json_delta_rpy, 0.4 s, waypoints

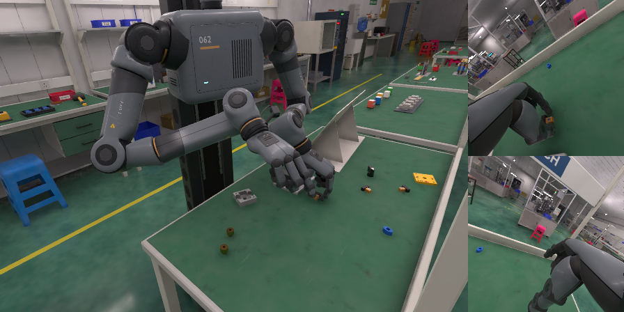R 469 -48 838, 29 13 -95, 95 -11 28, 65, tips 17 -4 124, 28 98 125, 6 56 106, -13 40 67. L 392 133 701, 0 0 -100, -84 -54 0, 8, tips 17 -29 123, 25 -64 125, 6 -44 74, -13 -41 66. Base. Camera 815 -388 1163, -77 44 -46, 52 86 -5

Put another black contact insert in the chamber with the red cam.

{"right": {"grip": 0.74, "thumb": {"thumb_x": 0.1, "thumb_y": -8.9, "thumb_z": -2.4}, "index": {"index_x": 0.4, "index_y": 6.7, "index_z": -2.0}, "middle": {"middle_x": 0.0, "middle_y": -12.5, "middle_z": -30.5}, "ring": {"ring_x": -0.2, "ring_y": -0.1, "ring_z": -0.7}}, "left": {"grip": 0.08, "thumb": {"thumb_x": 0.1, "thumb_y": -0.2, "thumb_z": 0.1}, "index": {"index_x": -0.5, "index_y": 0.4, "index_z": 0.0}, "middle": {"middle_x": 0.0, "middle_y": 0.1, "middle_z": 0.7}, "ring": {"ring_x": -0.1, "ring_y": 0.2, "ring_z": 0.9}}}
